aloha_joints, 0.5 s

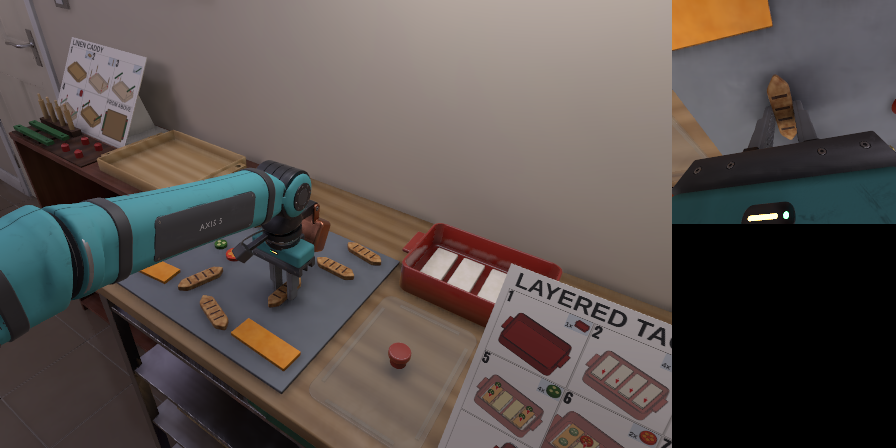R joints -25 -10 116 0 74 4, 499 206 24, 0 0 -100, -36 93 0, 26. Camera 208 -360 620, 48 67 -57, 82 -56 3
[-0.440, -0.173, 2.016, -0.002, 1.299, 0.069, 0.24]

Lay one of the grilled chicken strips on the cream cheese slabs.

[-0.343, -0.124, 1.816, -0.001, 1.447, 0.131, 0.21]
